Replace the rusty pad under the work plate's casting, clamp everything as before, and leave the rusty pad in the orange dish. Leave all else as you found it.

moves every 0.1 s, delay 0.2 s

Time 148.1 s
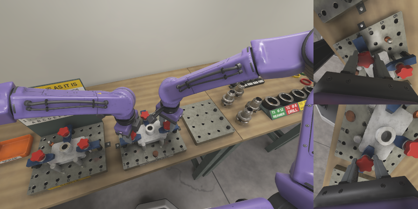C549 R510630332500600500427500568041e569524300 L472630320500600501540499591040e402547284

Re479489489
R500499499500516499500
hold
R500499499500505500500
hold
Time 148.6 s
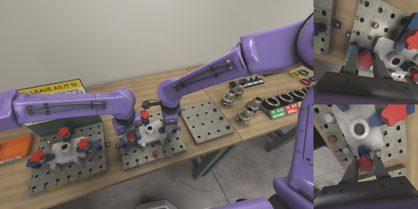C549 R510630332500600500487500599041e559518295 L472630320500600501589500545040e399554284

hold
R500499499500502500513 L500500499500503500513
hold
R500500499500502500500
R500500500
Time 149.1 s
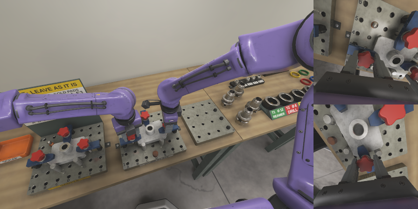C549 R510630332500600500490500599049e558517294 L472630320500600500590500543045e399554284

R500498500 L500497500
R501485500 L500484500e498495497
R504470500500498500500 L502471499500497500484
R520463499500485500500 L506468496500484500500
R538464499500470500500e556496483 L511473494500467500500
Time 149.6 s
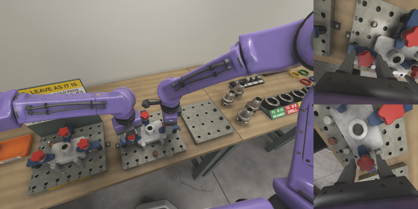C549 R510629332500600500491500600054e559517294 L472629320500600500591500541053e399554284

R558471499500455500500e576505484 L516479491500449500500
R571478499500446500500e587517482 L519490490499437500500
R577483500500441499500e590526478 L520496490499430500500
R576486499500442499500e586534474 L520499490500426500500
R566489499500448499500e572535474 L520500489500425500500
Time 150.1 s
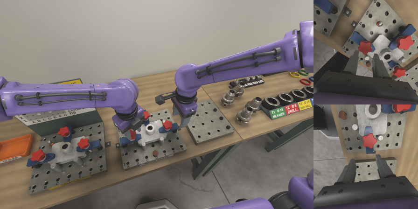C549 R525616332499600500454499589054e580516288 L476620318500600500564499577037e403543283

R553492498500458499500e554532477 L521501489500425500500
R534495499500472499500e533523485 L521501489500425500500
R518498499 L521501489500425500500
L520501489500424500500e542469485
L520501489500424500500e543471483
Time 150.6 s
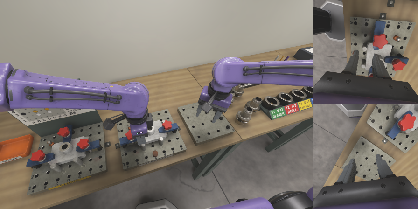C549 R549612332499600501410499543054e607528278 L484620314500600500470500595037e415530281

L519502490500425499500
L519504490500426499500
L517508492500431500500
L515513493500439500500e542488485
L512526494500458500500
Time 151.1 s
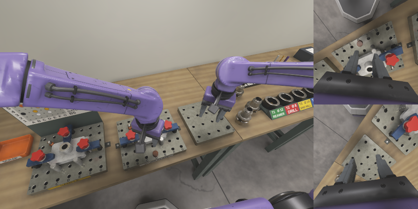C549 R551612332500600500407500538054e609529277 L492620309500600500403500525037e433518274

L509539496
L505549497
L502550499
L500544500
L500535499e511518515
